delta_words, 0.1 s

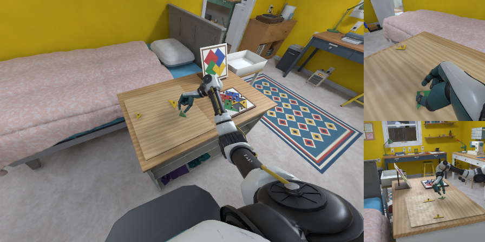R 27 523 498, -34 83 -45, -79 0 61, 12, tips 15 28 125, 15 65 125, 6 43 74, -10 40 66, -21 39 60. Base. Camera 579, 4 79 62, 100 -4 0

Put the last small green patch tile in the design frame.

R down 4 tipaway 0 close 1t500500500i500500500m500500500r500500500l500500500 B500500500
